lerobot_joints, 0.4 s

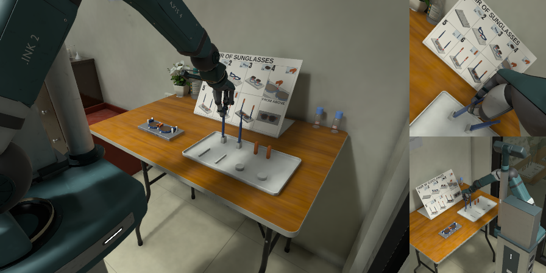R joints -92 29 101 11 1, 26 615 126, -1 4 -100, -1 100 4, 0, tips 15 36 124, 17 54 126, 6 44 66. Torso joints 516. Base. Camera 448 2 433, -56 67 -48, 78 63 -2
{"j1.pos": -91.7, "j2.pos": 29.0, "j3.pos": 100.9, "j4.pos": 10.8, "j5.pos": 1.2, "grip.pos": 0, "thumb_x.pos": 14.8, "thumb_y.pos": 35.5, "thumb_z.pos": 124.4, "index_x.pos": 16.8, "index_y.pos": 54.4, "index_z.pos": 126.1, "middle_x.pos": 6.3, "middle_y.pos": 43.7, "middle_z.pos": 66.5, "t1.pos": 515.9, "forward.pos": 0.0, "left.pos": 0.0, "turn_left.pos": 0.0}

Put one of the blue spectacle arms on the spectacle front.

{"j1.pos": -91.1, "j2.pos": 20.4, "j3.pos": 111.3, "j4.pos": 9.2, "j5.pos": 0.7, "grip.pos": 0, "thumb_x.pos": 15.9, "thumb_y.pos": 44.5, "thumb_z.pos": 121.7, "index_x.pos": 18.2, "index_y.pos": 44.5, "index_z.pos": 122.8, "middle_x.pos": 6.3, "middle_y.pos": 44.8, "middle_z.pos": 62.7, "t1.pos": 515.9, "forward.pos": 0.1, "left.pos": 0.0, "turn_left.pos": 0.0}
